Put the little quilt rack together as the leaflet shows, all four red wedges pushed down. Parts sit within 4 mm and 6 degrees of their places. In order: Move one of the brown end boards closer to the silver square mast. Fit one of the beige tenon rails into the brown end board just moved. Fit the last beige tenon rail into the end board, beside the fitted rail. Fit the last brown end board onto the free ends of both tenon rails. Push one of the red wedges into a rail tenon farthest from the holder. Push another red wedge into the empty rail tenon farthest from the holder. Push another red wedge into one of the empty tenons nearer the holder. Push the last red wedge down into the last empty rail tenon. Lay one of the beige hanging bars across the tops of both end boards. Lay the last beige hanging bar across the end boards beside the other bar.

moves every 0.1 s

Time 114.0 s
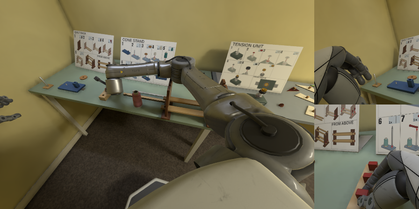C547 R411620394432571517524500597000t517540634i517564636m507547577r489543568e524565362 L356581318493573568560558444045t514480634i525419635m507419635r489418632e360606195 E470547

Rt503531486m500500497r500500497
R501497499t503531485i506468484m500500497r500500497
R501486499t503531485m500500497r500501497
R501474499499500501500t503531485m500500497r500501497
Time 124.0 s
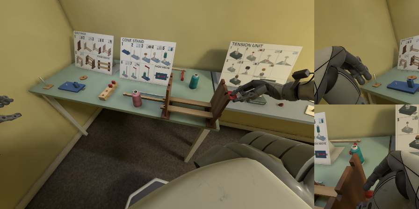C547 R582585340430571510525511596013t515530634i517571636m507547580r489544571e630596245 L356581318492573568560558444045t514480634i525419635m507419635r489418632e359606196 E470547

R496452527500498503500
R492455529500496505500
R487458532499493508500
R482460533499491511500
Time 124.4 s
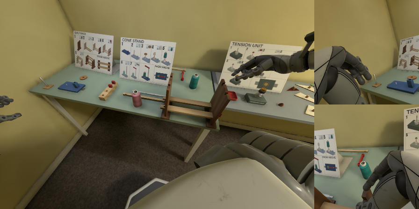C547 R579563354425567505519514597013t515530634i517571636m507547580r489544571e637582265 L356581318492573568560558444045t514480634i525419635m507419635r489418632e359606196 E470547

R476464533499490512500
R472467532499490512500
R467470531499491511500
R463473530499492510500
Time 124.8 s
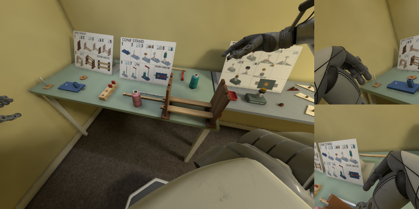C547 R567549367416553491501518598013t515530634i517571636m507547580r489544571e636574286 L356580318492573568560558444045t514480634i525419635m507419635r489418632e359606196 E470547

R459476528499492510500
R457479526499493510500
R455481525500494509500e489479534
R453483523500494508500
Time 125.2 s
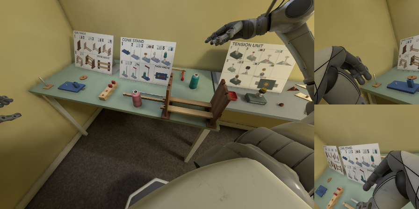C547 R549539379411542480487519597013t515530634i517571636m507547580r489544571e632565303 L356580318492573568560558444045t514480634i525419635m507419635r489418632e359606196 E470547

R451486521500495507500
R449488520500496507500
R448490518500496506500
R448491516500497506500
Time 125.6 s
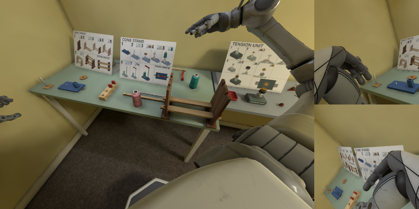C547 R528534388410534472477519596013t515530634i517571636m507547580r489544571e625554316 L356580318492573568560558444045t514480634i525419635m507419635r489418632e359606196 E470547

R448493514500498505500
R448495513501499504500e478475527
R449497512501499503500
R449498511
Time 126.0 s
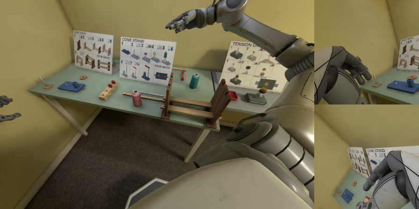C547 R507531394410529469473517595013t515530634i517571636m507547580r489544571e617545328 L356580318492573568560558444045t514480634i525419635m507419635r489418632e359606196 E470547

R446500510501500502500
R444502509
R443504507501501500500
R443504506501502499500
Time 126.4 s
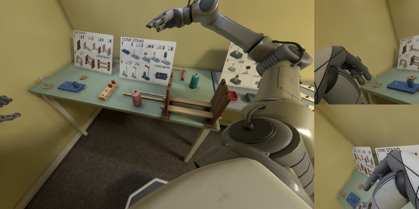C547 R484531399409528469473517595013t515530634i517571636m507547580r489544571e602548343 L356580318492573568560558444045t514480634i525419635m507419635r489418632e359606196 E470547

R443507504502503498500
R443509504502504497500
R444512503502504496500
R444515502502505496500
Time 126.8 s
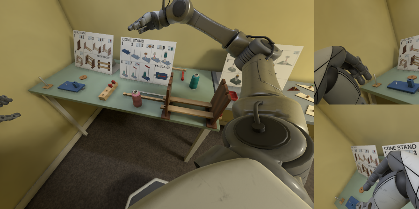C547 R462535402409532474478516596013t515530634i517571636m507547580r489544571e586546353 L356580318492573568560558444045t514480634i525419635m507419635r489418632e360606196 E470547

R445519501503506495500
R447522500503507493500
R449526499503508492500
R451530499503508491500
